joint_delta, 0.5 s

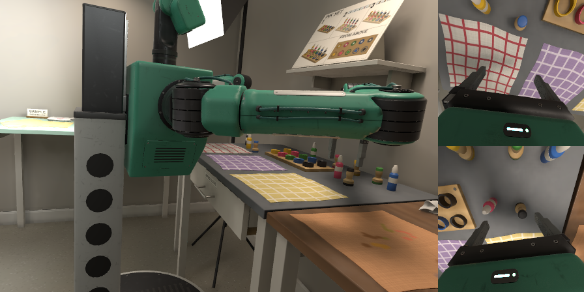R joints 94 42 -84 95 94 -98 55, 615 -217 881, 0 0 -100, -2 -100 0, 104. L joints 105 61 -90 120 103 -98 60, 478 280 914, 0 0 -100, 0 -100 0, 110. Torso joints 453. Base. Camera -150 -858 1040, 42 89 -17, 91 -42 8

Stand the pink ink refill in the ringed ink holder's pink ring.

R492442499467491505552492 L500501500501500500500500 B500500500
